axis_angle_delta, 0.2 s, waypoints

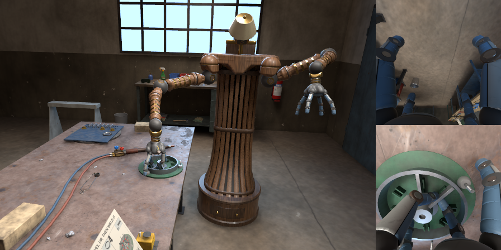R 767 -490 787, 0 0 -100, -32 -95 0, 4, tips 0 -12 179, 116 0 177, 0 12 179, -116 0 177. L 549 480 1163, 32 4 -95, -75 61 -23, 195, tips 0 110 179, 110 0 179, 0 -110 179, -110 0 179. Base. Camera 2243 -38 1571, -94 -16 -31, -17 98 3

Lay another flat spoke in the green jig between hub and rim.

right position: 0.0 0.0 -0.3; rotation: 0.51 0.84 -0.18 0.1; gripper: 0.5; thumb: 0.0 -0.1 -0.1; index: 0.0 0.0 0.0; middle: 0.0 0.2 -0.1; ring: 0.0 0.0 0.0
left position: 0.0 0.0 0.0; rotation: 0.90 0.44 -0.01 0.1
base: 0.0 0.0 0.0
